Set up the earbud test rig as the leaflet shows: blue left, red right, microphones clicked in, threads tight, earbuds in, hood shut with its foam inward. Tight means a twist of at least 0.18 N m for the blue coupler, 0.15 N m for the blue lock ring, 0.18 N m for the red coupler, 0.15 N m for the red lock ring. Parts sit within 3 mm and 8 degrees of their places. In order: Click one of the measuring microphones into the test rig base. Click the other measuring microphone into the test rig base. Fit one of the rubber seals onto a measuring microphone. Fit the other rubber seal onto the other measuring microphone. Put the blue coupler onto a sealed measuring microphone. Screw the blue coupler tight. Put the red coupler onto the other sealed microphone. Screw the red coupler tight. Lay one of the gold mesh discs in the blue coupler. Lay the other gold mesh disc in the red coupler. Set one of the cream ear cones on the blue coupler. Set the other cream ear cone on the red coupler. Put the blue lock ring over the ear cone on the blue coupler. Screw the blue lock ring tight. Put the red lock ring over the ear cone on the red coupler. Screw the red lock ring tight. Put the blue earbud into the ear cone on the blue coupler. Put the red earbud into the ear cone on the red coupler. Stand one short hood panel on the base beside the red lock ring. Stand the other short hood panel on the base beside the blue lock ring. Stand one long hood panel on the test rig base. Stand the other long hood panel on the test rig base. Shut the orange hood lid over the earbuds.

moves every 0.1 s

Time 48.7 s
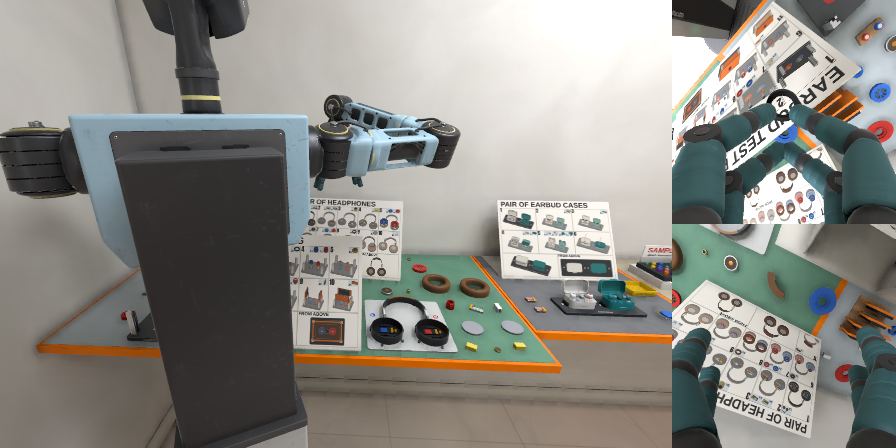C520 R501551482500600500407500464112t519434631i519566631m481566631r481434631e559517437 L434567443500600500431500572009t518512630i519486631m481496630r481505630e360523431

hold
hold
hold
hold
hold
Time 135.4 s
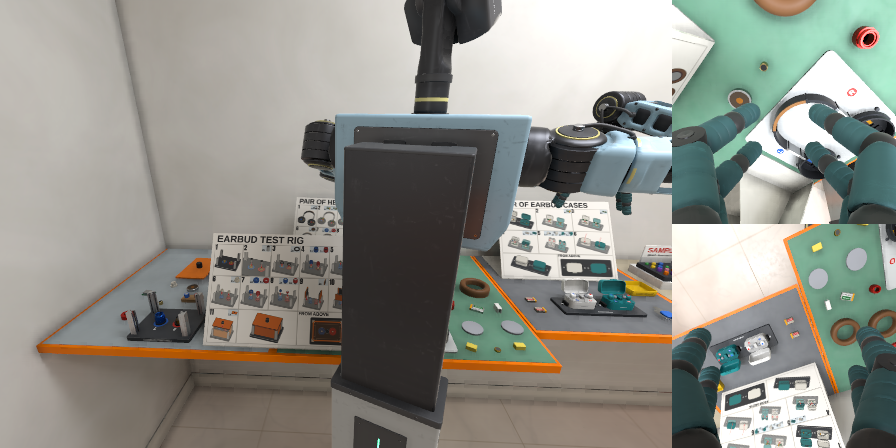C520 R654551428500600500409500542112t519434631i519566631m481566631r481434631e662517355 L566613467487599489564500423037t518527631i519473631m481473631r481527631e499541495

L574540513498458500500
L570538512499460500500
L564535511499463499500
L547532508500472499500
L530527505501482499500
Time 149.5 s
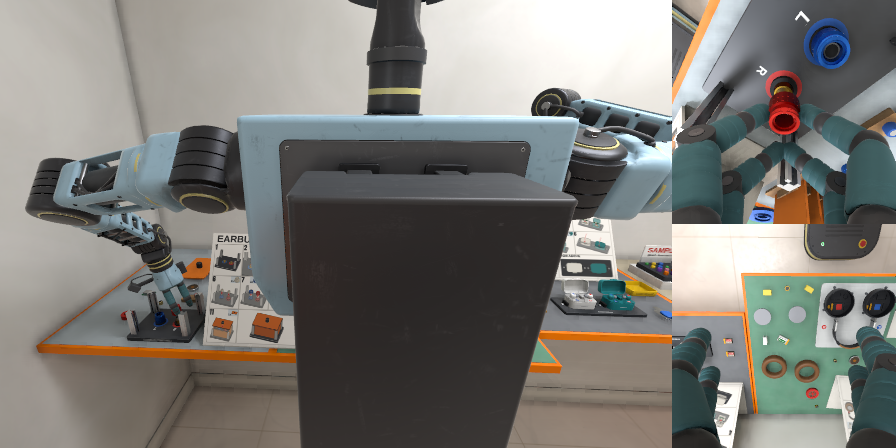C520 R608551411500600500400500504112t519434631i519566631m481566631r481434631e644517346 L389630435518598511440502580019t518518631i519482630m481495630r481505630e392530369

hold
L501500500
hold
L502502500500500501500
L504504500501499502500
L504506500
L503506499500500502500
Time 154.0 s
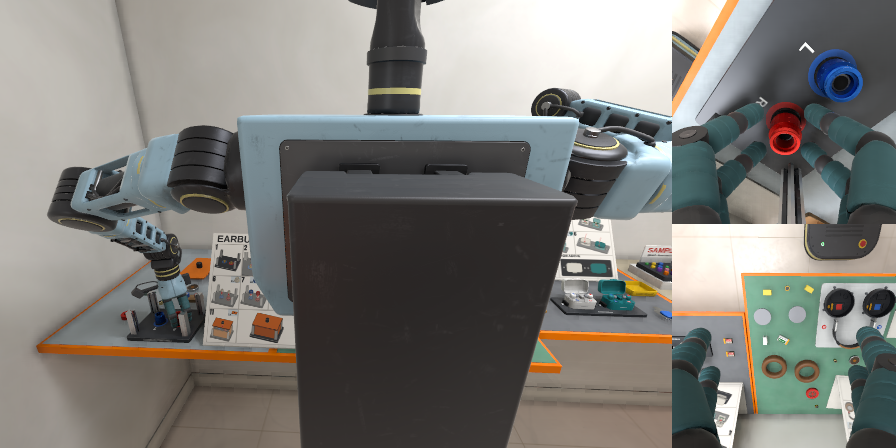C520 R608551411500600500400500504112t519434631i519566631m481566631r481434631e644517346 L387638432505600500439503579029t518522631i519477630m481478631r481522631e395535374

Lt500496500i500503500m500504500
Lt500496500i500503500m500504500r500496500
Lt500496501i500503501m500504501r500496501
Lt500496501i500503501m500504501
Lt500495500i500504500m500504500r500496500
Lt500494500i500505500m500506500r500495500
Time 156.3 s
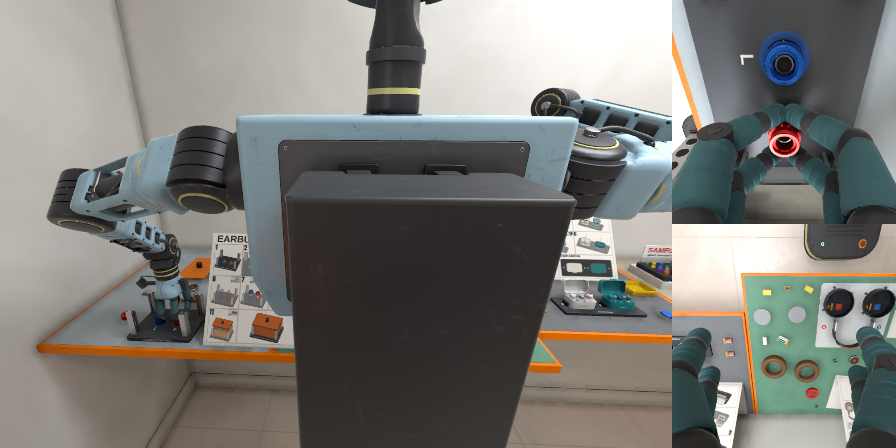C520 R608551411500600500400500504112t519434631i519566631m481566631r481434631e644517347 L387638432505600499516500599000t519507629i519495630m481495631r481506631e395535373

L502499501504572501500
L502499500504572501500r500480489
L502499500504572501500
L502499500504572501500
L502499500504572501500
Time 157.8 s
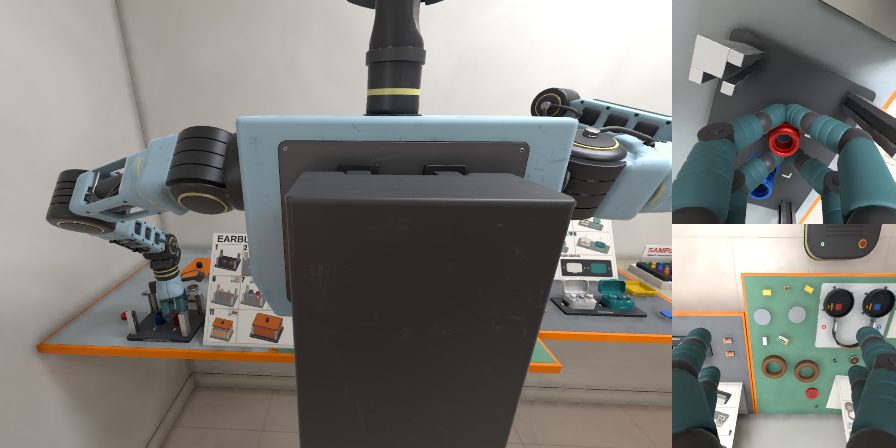C520 R608551411500600500400500504112t519434631i519566631m481566631r481434631e644517347 L387638432505600500533498405000t519506629i519496630m481497631r481504631e395536373

hold
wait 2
Lt500495498i500511494m500511493r500487493
L503499500501499500500t500501501i500500499m500499498r500498498
L503499500500495500500t500505502i500493501m500491501r500507500
L503499501499475500500m500490502r500508501
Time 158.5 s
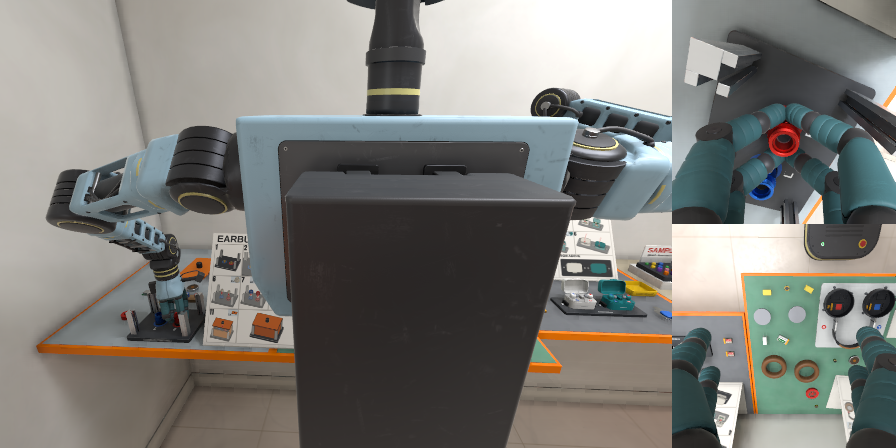C520 R608551411500600500400500504112t519434631i519566631m481566631r481434631e644517347 L387638432505600500532498405000t519508630i519494630m481496629r481505630e394536373

L502499501498454499500i500494501m500490502r500509501
L502500501497436499500m500492502r500506501
L502500500497427499500r500504500
L501500499497425499500r500501500
L501499498497424499500m500499500r500499500
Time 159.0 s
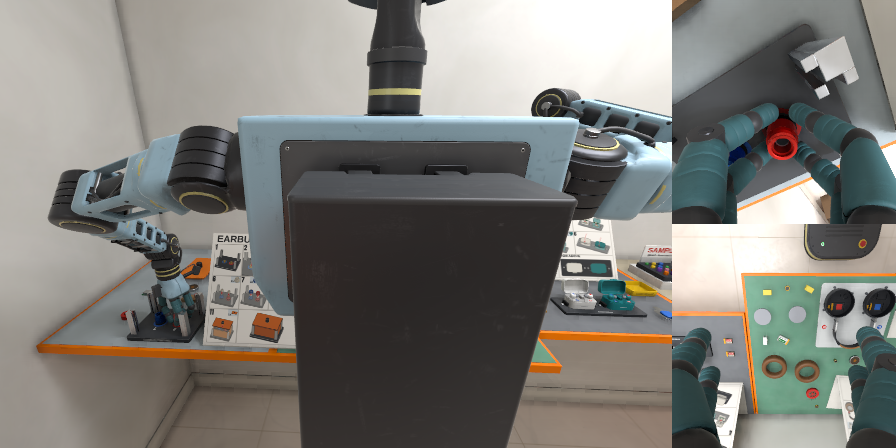C520 R608551411500600500400500504112t519434631i519566631m481566631r481434631e644517347 L387638433505600500589496455007t519511631i519488631m481485632r481512631e395536373

L502499499497424498500m500501499
L501499499496423499500m500502499
L501499499496424499500m500503499e499498504
L500500499496424499500
L500499501497424499500t499501500
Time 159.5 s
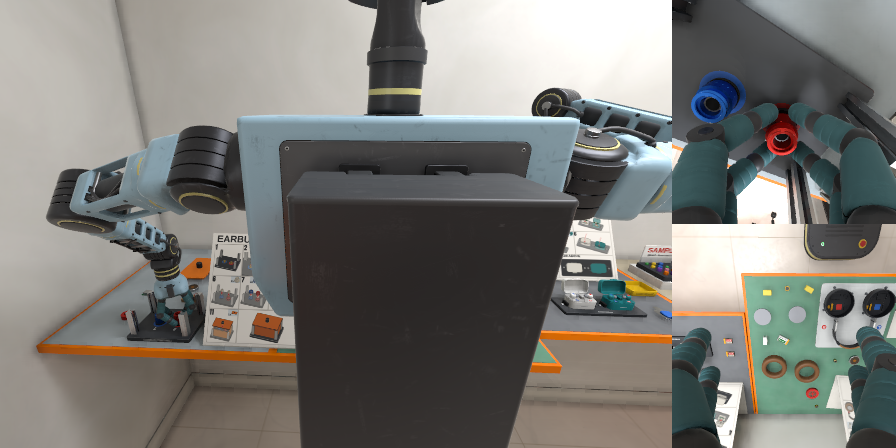C520 R608551411500600500400500504112t519434631i519566631m481566631r481434631e644517347 L387638432505600500584496554007t519511631i519487631m481487631r481513631e395535373

L500500500497423499500
L501499499497423499500
L501499498497424498500
L501499500497424498500
L501500500496424498500
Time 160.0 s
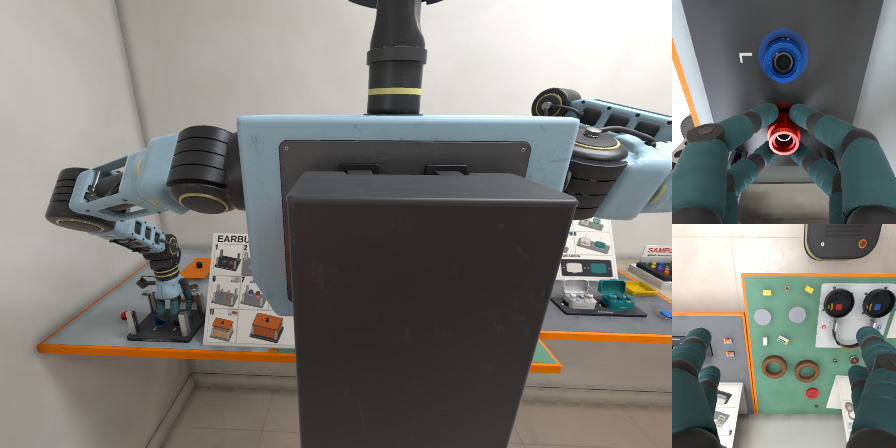C520 R608551411500600500400500504112t519434631i519566631m481566631r481434631e644517346 L387638432505600501496500600008t518512631i519487631m481488631r481512631e394535373

L501500500496424498500
L502499500496424498500
L501498499496423499500
L501498499496423499500t501499500
L501499499496423499500
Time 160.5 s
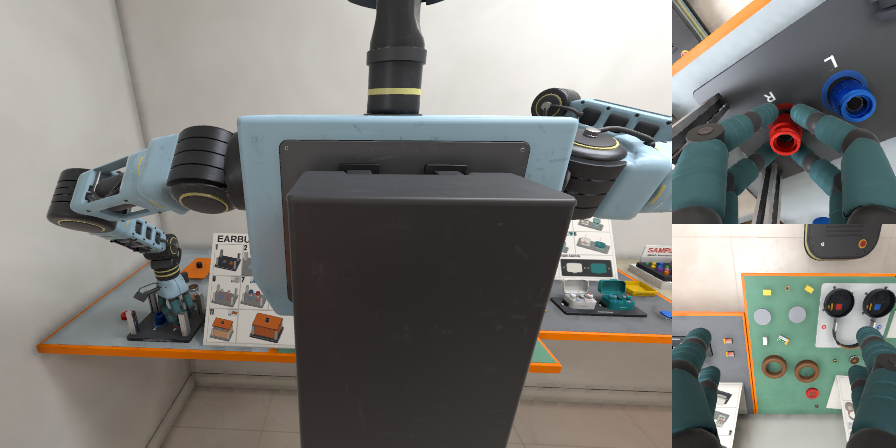C520 R608551411500600500400500504112t519434631i519566631m481566631r481434631e644517346 L387638432505600500412504547008t518513631i519488631m481488631r481512631e395535373

L501500500497424498500e499498504
L501500500497424499500
L500499500497424499500
L501499499496424499500
L501499500497424498500
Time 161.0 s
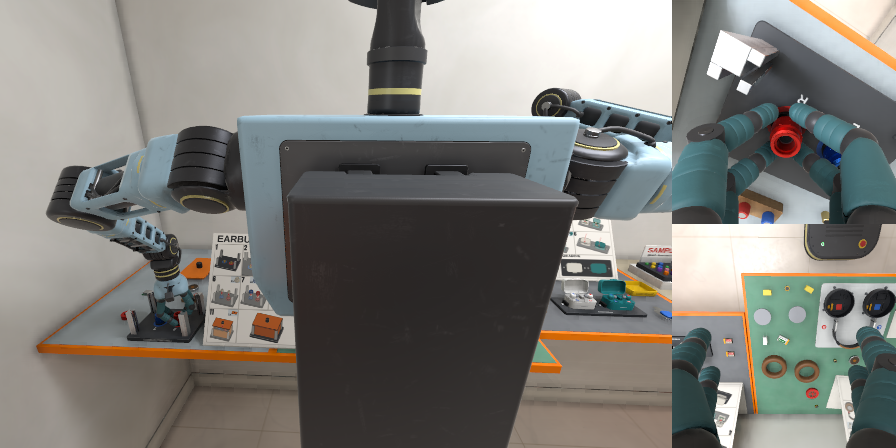C520 R608551411500600500400500504112t519434631i519566631m481566631r481434631e644517347 L387638432505600500415504448008t519512631i519488631m481489631r481512631e395534374

L501499500496423498500
L501499499497427498500
L501499499498446499500
hold
hold
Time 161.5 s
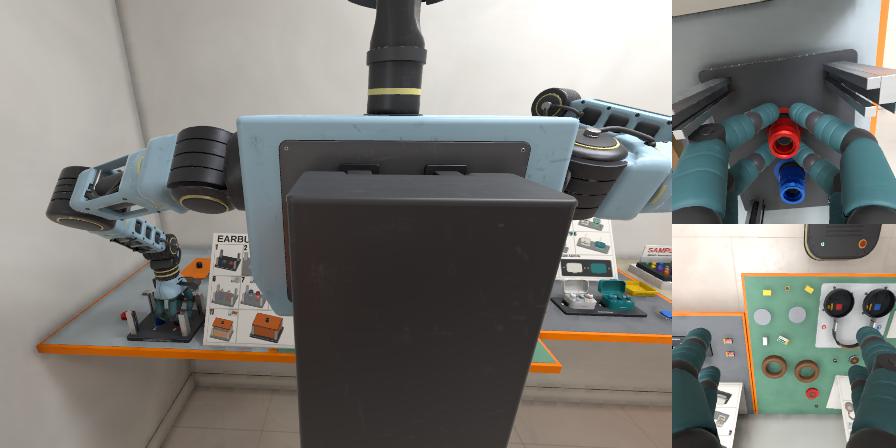C520 R608551411500600500400500504112t519434631i519566631m481566631r481434631e644517346 L387638432505600500484501401007t519512631i519488631m481488631r481512631e395535374

hold
Lr500499500
hold
Lt499495500i500505500m500505500r500499500
hold
L501499499500501500500t500495500
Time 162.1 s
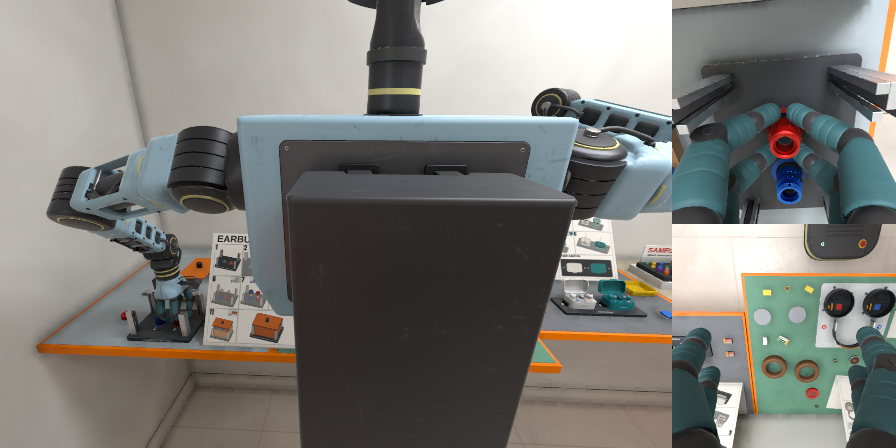C520 R608551411500600500400500504112t519434631i519566631m481566631r481434631e644517346 L387638432505600500487501401001t518508631i519491631m481490631r481512631e395535374

Lt500496500i500505500m500499500
L501499499500514500500t500498499i500503498m500504498r500496498
L501500499502536501500t500495497i500509496m500510495r500489496
L501500500503557501500
L501499500503569501500t500499499i500503498m500505498r500496498
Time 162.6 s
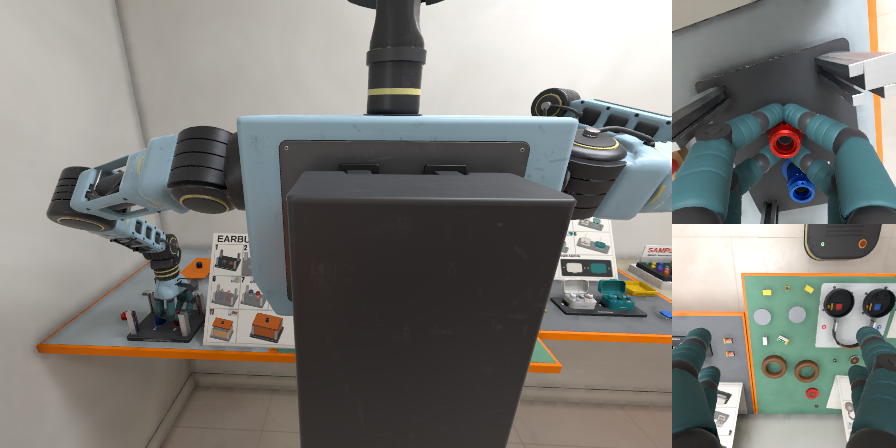C520 R608551411500600500400500504112t519434631i519566631m481566631r481434631e644517346 L387638432505600500459502409000t519505630i519493630m481494630r481508630e395535373

L502499500503574501500t500495497i500509495m500509496r500492496
L502499500503576502500t500490495i500516492m500515493r500485493
L502499500504577502500t500489495i500517491m500515492r500484492
L502499499504577502500r500484492
L501499499504576501500
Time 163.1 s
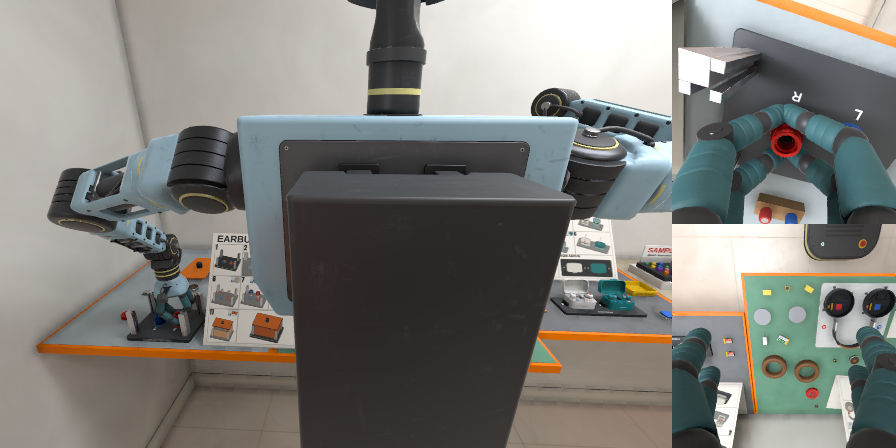C520 R608551411500600500400500504112t519434631i519566631m481566631r481434631e644517346 L387638432505600500401505488000t519503629i519497629m481497629r481508630e395535373

L501499500504576501500
L500499500504576502500e499498502
L500499500504577502500r500484492
L500499500504576502500
L501499501504576502500
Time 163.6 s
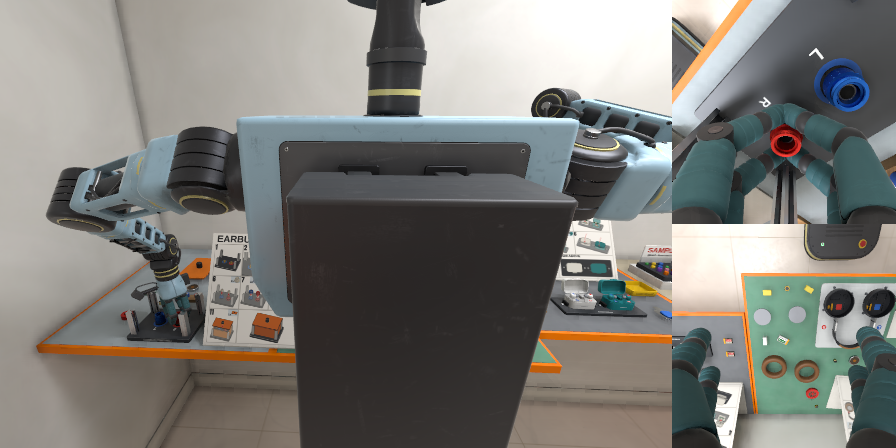C520 R608551411500600500400500504112t519434631i519566631m481566631r481434631e644517347 L387638432505600500439503579000t519503629i519496629m481497629r481508630e395535373

L501499501504576502500
L501499501504577502500
L501499501504577501500
L502499501504576501500
L502499501504576501500
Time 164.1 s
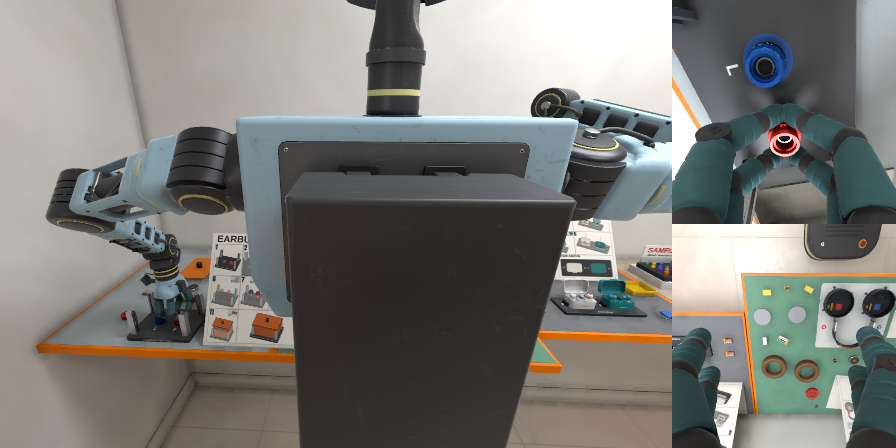C520 R608551411500600500400500504112t519434631i519566631m481566631r481434631e644517347 L387638432505600500537498593000t519504630i519494630m481497629r481507629e395535373

L502499501504576502500
L502499501504577502500i500517491
L502499500504577502500
L502499500504576501500
L502499500504576501500
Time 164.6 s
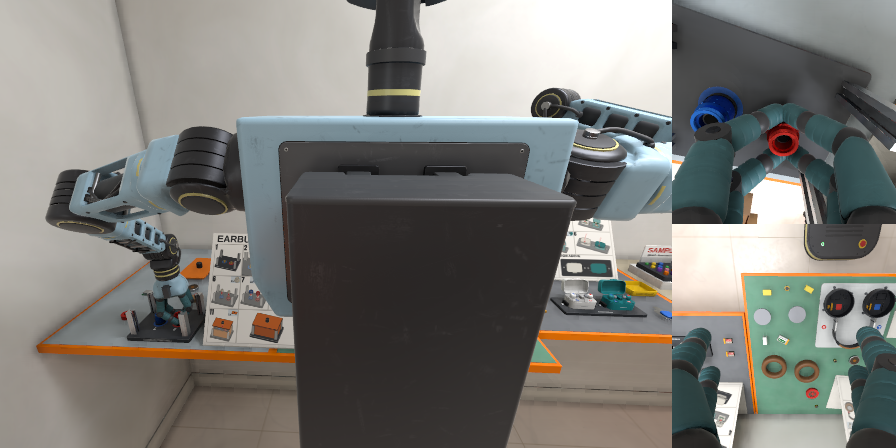C520 R608551411500600500400500504112t519434631i519566631m481566631r481434631e644517347 L387638432505600500599495515000t519504630i519494630m481496629r481507629e394536373

L502499500503576501500e500499503
L502499500504576502500
L502499501504577502500
L502499501504577501500
L501499501503564501500
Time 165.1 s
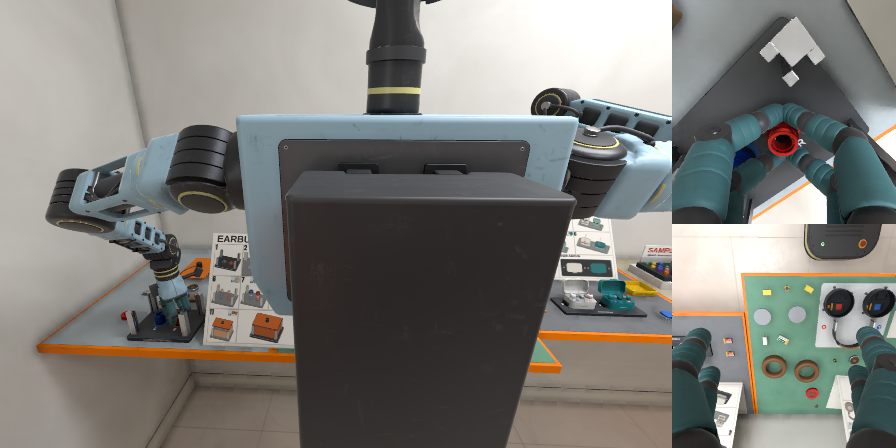C520 R608551411500600500400500504112t519434631i519566631m481566631r481434631e644517346 L387638432505600500563497422000t519504630i519494630m481496629r481507629e395535373

L502499501502542501500
hold
L502499501
hold
hold
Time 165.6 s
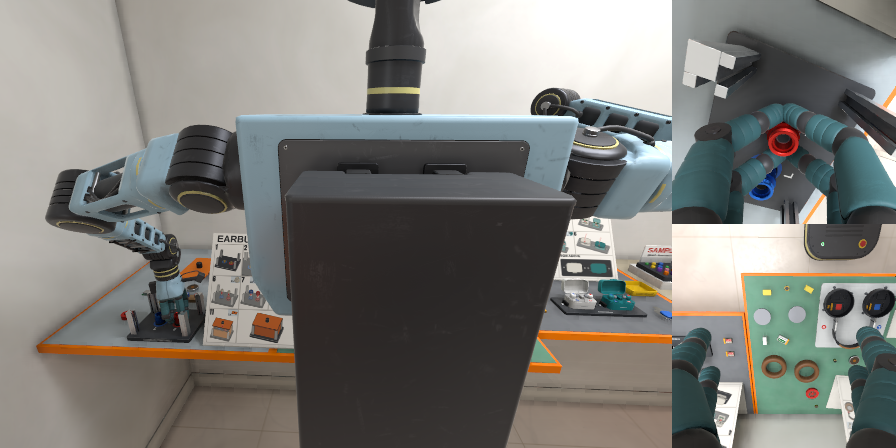C520 R608551411500600500400500504112t519434631i519566631m481566631r481434631e644517347 L387638432505600500531499405000t519504630i519494630m481496629r481507629e395535373

hold
L502499501500499500500t500494497i500512494m500509495r500489495
L502499501500498500500t500502500i500502499m500499500r500498499
L502499501500494500500t500507501i500495501m500492502r500504501
L502499501499475499500i500494501m500492502r500505501
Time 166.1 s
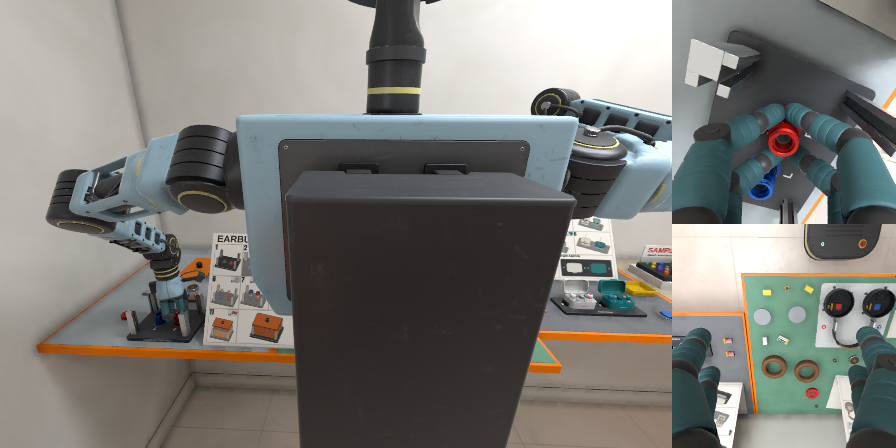C520 R608551411500600500400500504112t519434631i519566631m481566631r481434631e644517347 L387638432505600500534498406001t519509631i519492630m481494629r481509630e395536373

L502499501498453499500
L502500501497435498500m500494502r500502501
L501500500497427499500m500495501
L501500499497425499500m500497501
L501499499497424499500
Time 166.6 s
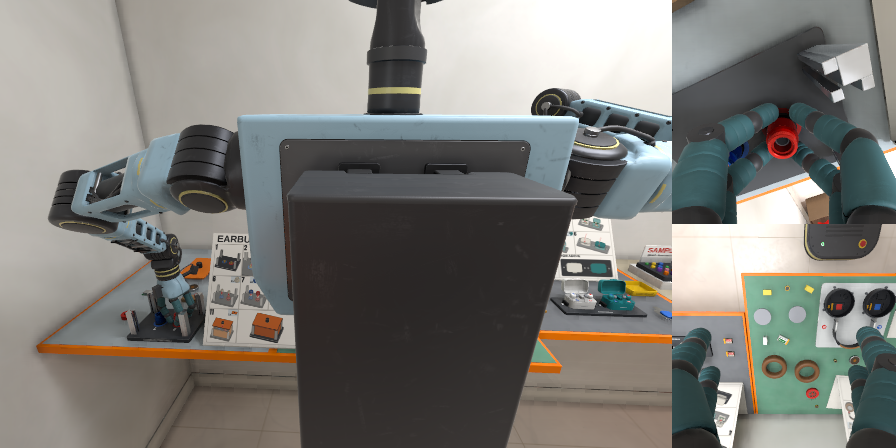C520 R608551411500600500400500504112t519434631i519566631m481566631r481434631e644517346 L387638433505600500594495465007t519512631i519488631m481485632r481512631e395536373

L501499499497424499500
L501499499497424499500m500502499e499498501
L501499499496424498500
L500499499496424498500
L500499501496423498500t499501500
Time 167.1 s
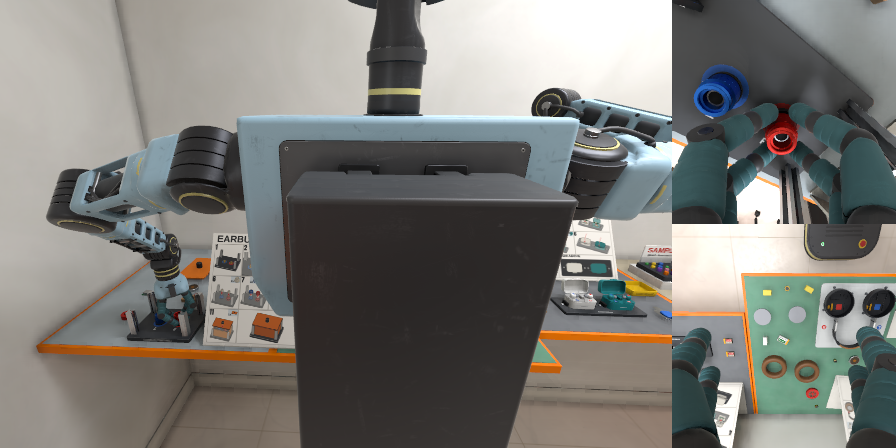C520 R608551411500600500400500504112t519434631i519566631m481566631r481434631e644517347 L387638432505600500578496563007t519512631i519488631m481487631r481512631e395535373

L501500500496424499500m500501500
L501499499496424499500
L501499499497424499500
L501499500497423499500
L501500500496423499500
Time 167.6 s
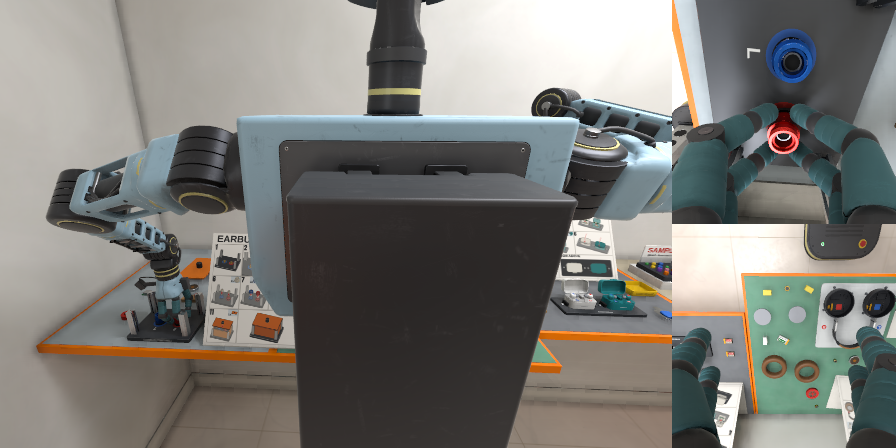C520 R608551411500600500400500504112t519434631i519566631m481566631r481434631e644517346 L387638432505600500485500599008t518512631i519488631m481488631r481511631e395535373

L501500500496424498500e500498503
L502499500496424498500
L501499499497424499500
L501499499496424499500t501499500
L501499499496424499500
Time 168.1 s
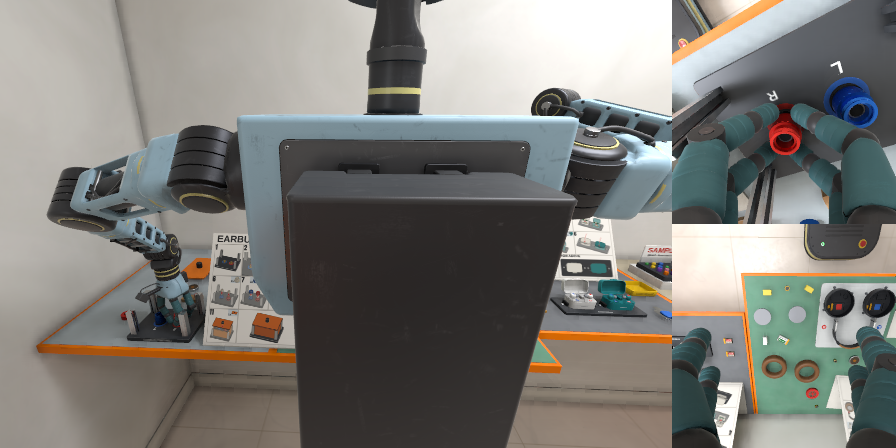C520 R608551411500600500400500504112t519434631i519566631m481566631r481434631e644517346 L387638432505600500407505538007t519513631i519489631m481488631r481512631e395535373

L501499499497424498500
L501499499497424499500
L501499499497424499500
L501499499496423498500
L500499501497423498500
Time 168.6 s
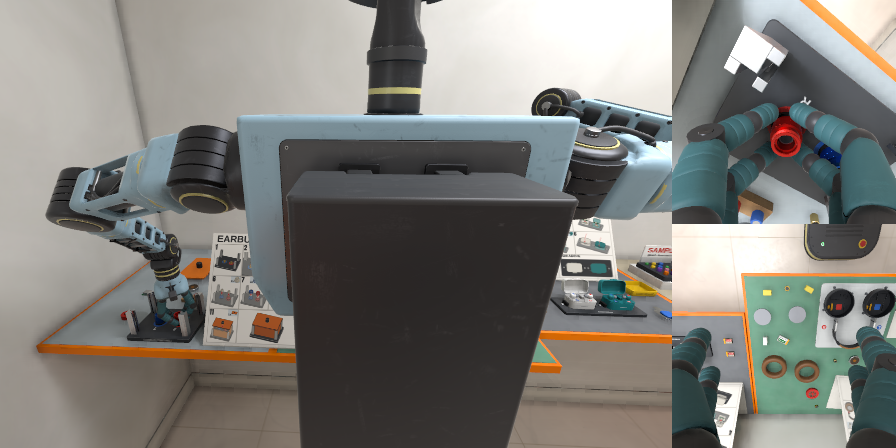C520 R608551411500600500400500504112t519434631i519566631m481566631r481434631e644517346 L387638432505600500421504439008t519512631i519488631m481488631r481512631e394535373

L500500500496423498500
L501500499497428499500e499498502
L501499499498447499500
L501498500499469500500
hold
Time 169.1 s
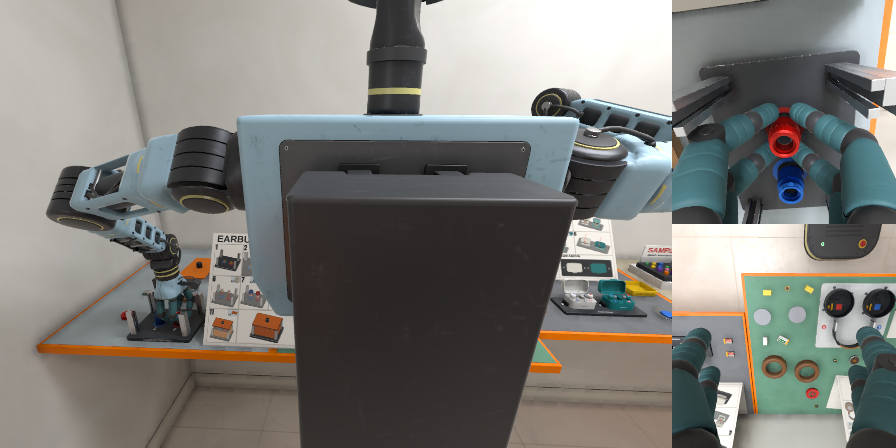C520 R608551411500600500400500504112t519434631i519566631m481566631r481434631e644517346 L387638432505600500485501401007t519512631i519488631m481488631r481512631e395534374

hold
hold
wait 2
Lt499495500i500505500m500504500
L501500500500501500500
Lt500495500m500505500
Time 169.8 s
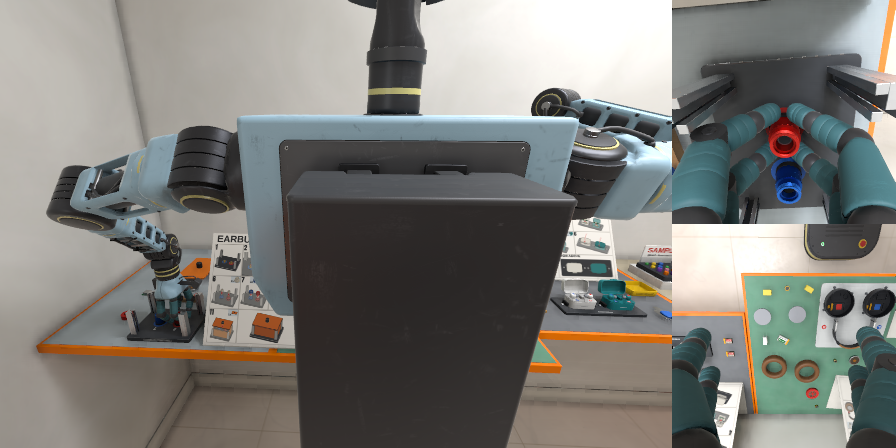C520 R608551411500600500400500504112t519434631i519566631m481566631r481434631e644517346 L387638432505600500487501401001t518509631i519491631m481490631r481512631e395534374

L501500500500506500500t500495500i500505500m500499500
L501499499501525500500t500498499i500503499m500504499r500496499
L501499499502547501500t500495497i500508496m500510496r500489496
L501499499503564501500m500510496
L501499500504572501500t500499499i500503498m500503498r500496498
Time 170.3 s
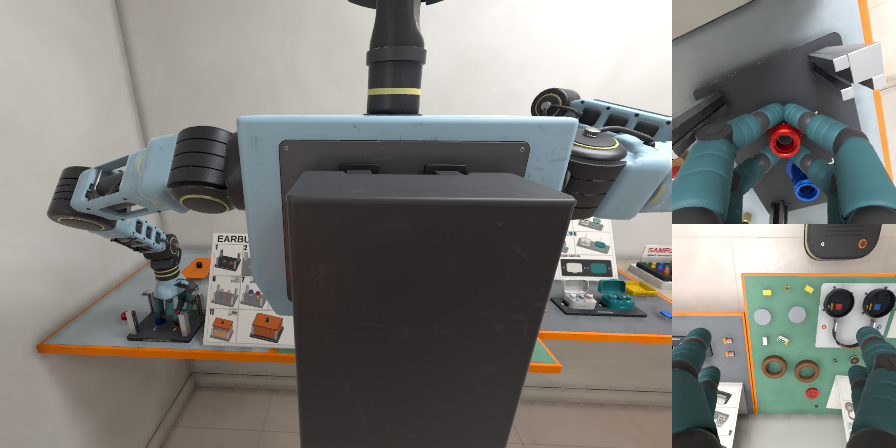C520 R608551411500600500400500504112t519434631i519566631m481566631r481434631e644517346 L387638432505600500450502413000t519506630i519494631m481494630r481509630e395535374

L502499500504575501500t500494497i500510495m500508496r500491496
L502499499504576501500t500489495i500517491m500514492r500484492
L502499499504577502500i500518491m500515492r500483492
L501499500504577502500t500489495
L501499500504577502500
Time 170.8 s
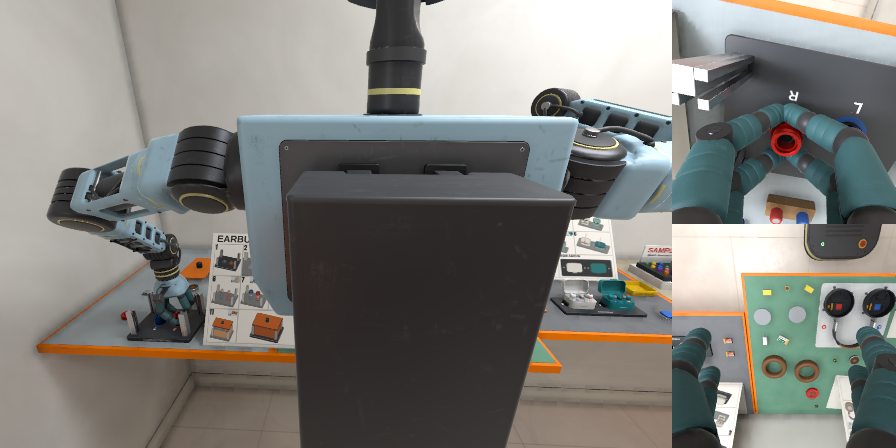C520 R608551411500600500400500504112t519434631i519566631m481566631r481434631e644517346 L387638432505600500400505498000t519505630i519494630m481496629r481507630e395535373

L501499500504576502500
L501499500504576502500
L501499500504576502500m500515492
L501499501504577502500e499498502
L501499501504577502500
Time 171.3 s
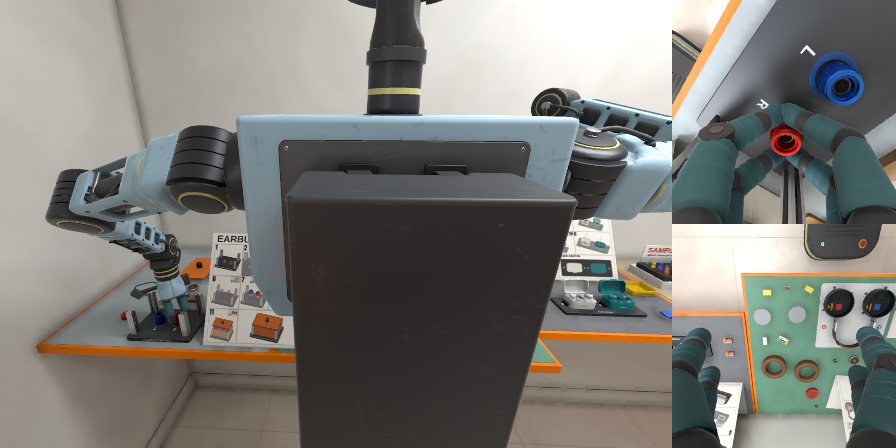C520 R608551411500600500400500504112t519434631i519566631m481566631r481434631e644517347 L387638432505600500448503585000t519503629i519496630m481496629r481507630e395535373

L501499501504576502500
L501499501504576502500
L502499501504576502500
L502499501504577501500
L502499501503577501500i500518490r500484492
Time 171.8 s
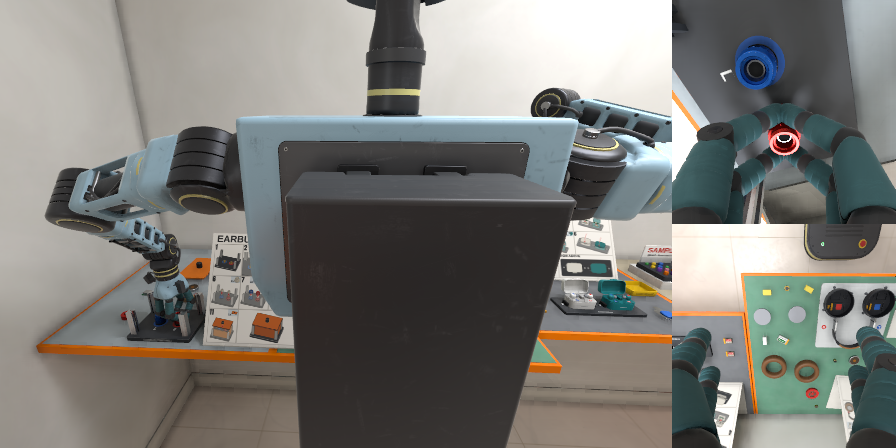C520 R608551411500600500400500504112t519434631i519566631m481566631r481434631e644517347 L387638432505600500547498588000t519502629i519494631m481496629r481507630e394535373

L502500501503577501500
L502500501504576502500
L502499500504576501500
L502499500504576501500
L502499500504576501500
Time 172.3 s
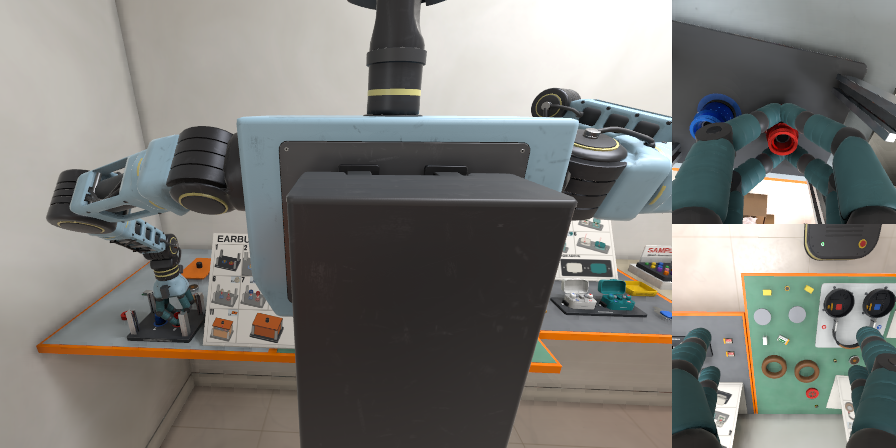C520 R608551411500600500400500504112t519434631i519566631m481566631r481434631e644517347 L387638432505600500600495504000t519503629i519493631m481496629r481507630e395536373

L501500500504577501500
L501499500504577502500
L501499501504577502500e499498503
L501499501504573501500
L501499501503553501500
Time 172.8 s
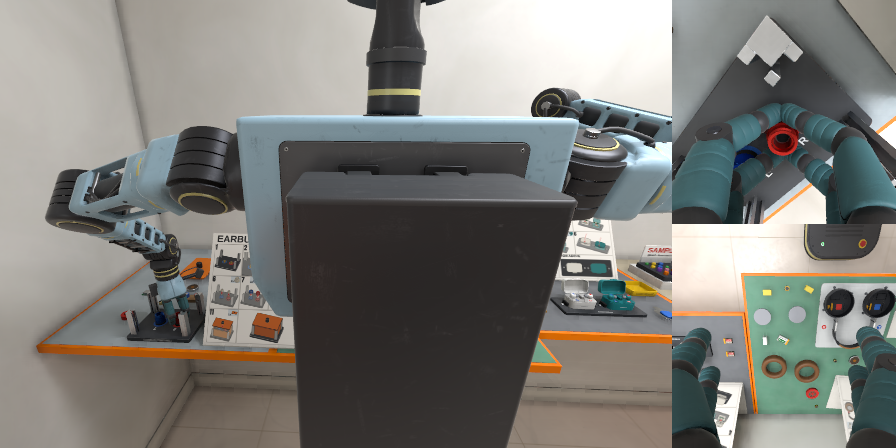C520 R608551411500600500400500504112t519434631i519566631m481566631r481434631e644517347 L387638432505600500554497416000t519503629i519493631m481496629r481507630e394535373

hold
L502499501501512500500
L502499501500504500500
hold
hold
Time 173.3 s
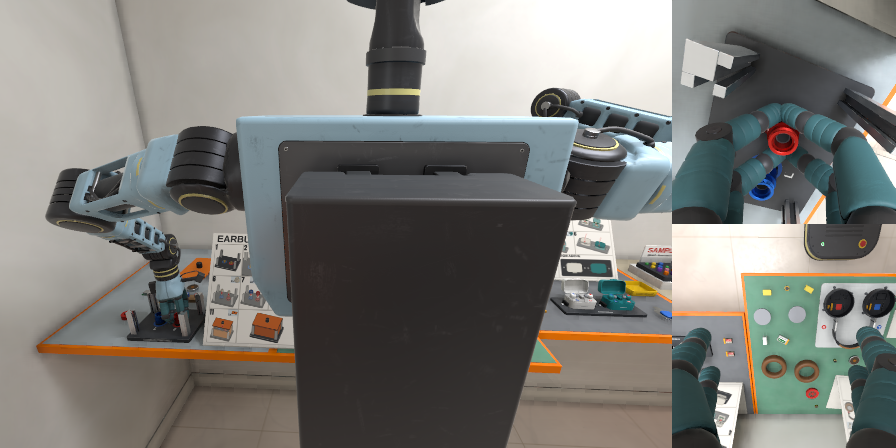C520 R608551411500600500400500504112t519434631i519566631m481566631r481434631e644517347 L387638432505600500530498405000t519503629i519493631m481496629r481507630e394535373

hold
Lt499492496i500517491m500513493r500486493
Lt499499499i500509495m500505497r500493497
L502499501500498500500t499506501i500499499m500495501r500502500
L502499501500494500500t500508502i500495500m500492502r500505501
L502499501499474499500
